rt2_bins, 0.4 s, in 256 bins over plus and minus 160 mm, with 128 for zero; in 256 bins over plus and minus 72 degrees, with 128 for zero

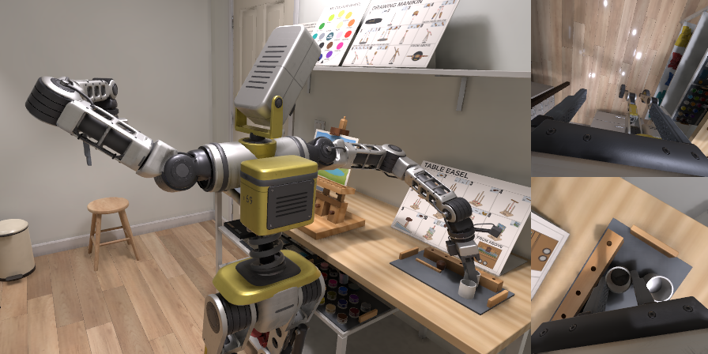R -311 -533 43, -24 -24 -94, -70 71 0, 39. L 382 314 329, 0 0 -100, 0 -100 0, 110. Base. Camera -776 494 612, 81 -52 -29, -53 -85 3

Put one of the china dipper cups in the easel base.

0 95 142 176 134 128 126 176 128 128 128 128 128 128 0 128 128 128
